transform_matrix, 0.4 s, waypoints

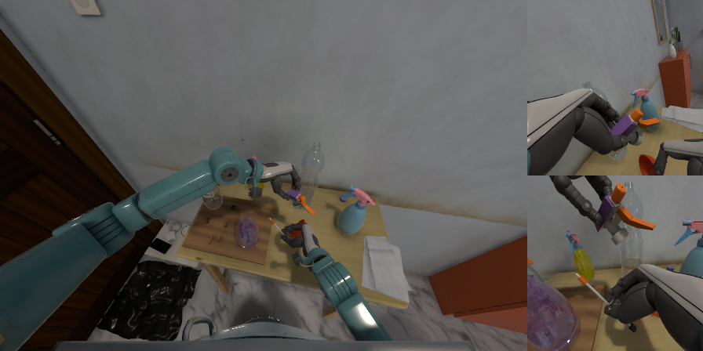R 385 -73 110, 37 65 -66, 89 -46 3, 0, tips 15 38 124, 23 54 125, 7 53 125. L 446 -85 262, -13 -46 -88, -67 69 -27, 17, tips 13 -28 124, 21 -60 125, 3 -61 126. Base. Head 0 46. Camera 117 0 673, 70 0 -72, 0 -100 0
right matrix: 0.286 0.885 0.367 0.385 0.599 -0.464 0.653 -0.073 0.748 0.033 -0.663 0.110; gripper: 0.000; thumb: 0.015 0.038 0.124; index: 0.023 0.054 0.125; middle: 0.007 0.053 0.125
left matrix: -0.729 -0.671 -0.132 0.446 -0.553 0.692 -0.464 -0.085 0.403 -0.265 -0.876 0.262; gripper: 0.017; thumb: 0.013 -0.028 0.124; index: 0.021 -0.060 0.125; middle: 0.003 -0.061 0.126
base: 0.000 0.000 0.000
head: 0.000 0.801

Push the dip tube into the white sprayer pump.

right matrix: 0.101 0.864 0.493 0.370 0.212 -0.503 0.838 -0.063 0.972 0.020 -0.234 0.100; thumb: 0.016 0.046 0.122; index: 0.023 0.050 0.123; middle: 0.006 0.048 0.123
left matrix: -0.964 -0.248 -0.100 0.416 -0.208 0.931 -0.300 -0.070 0.167 -0.269 -0.949 0.262; gripper: 0.002; thumb: 0.015 -0.049 0.117; index: 0.020 -0.048 0.121; middle: 0.004 -0.053 0.123
